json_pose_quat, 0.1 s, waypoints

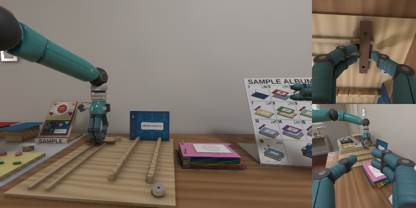R 633 -15 213, -21 98 0, 98 21 0, 25, tips 0 -22 145, 12 21 147, -12 21 147. L 527 574 36, 1 -1 -100, 87 49 1, 25, tips 0 22 146, 12 -20 147, -12 -20 147. Base. Head 36 4. Camera 173 53 214, 81 58 -8, 58 -81 0
{"right": {"position": [0.633, -0.015, 0.213], "rotation": [0.550, -0.443, -0.551, -0.445], "gripper": 0.025, "thumb": [0.000, -0.022, 0.145], "index": [0.012, 0.021, 0.147], "middle": [-0.012, 0.021, 0.147]}, "left": {"position": [0.527, 0.574, 0.036], "rotation": [0.006, 0.504, 0.864, 0.000], "gripper": 0.025, "thumb": [0.000, 0.022, 0.146], "index": [0.012, -0.020, 0.147], "middle": [-0.012, -0.020, 0.147]}, "base": [0.000, 0.000, 0.000], "head": [0.620, 0.077]}

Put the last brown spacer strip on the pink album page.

{"right": {"rotation": [0.550, -0.446, -0.550, -0.444], "middle": [-0.012, 0.021, 0.146]}, "left": {"position": [0.527, 0.574, 0.031], "rotation": [0.006, 0.503, 0.864, 0.000], "gripper": 0.023, "thumb": [0.000, 0.020, 0.146], "index": [0.012, -0.019, 0.147], "middle": [-0.012, -0.018, 0.147]}, "head": [0.613, 0.081]}
